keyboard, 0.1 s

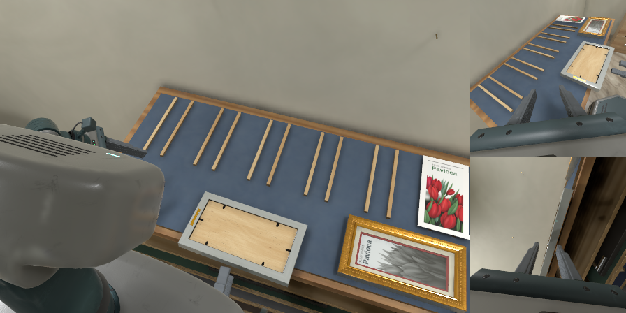R -30 973 404, 25 -6 97, 12 99 3, 45. L -249 861 668, 71 67 23, 31 0 -95, 60. Base. Camera 1004, -1 78 63, 100 1 0

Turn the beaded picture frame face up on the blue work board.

R> f2 w2 e2 j2
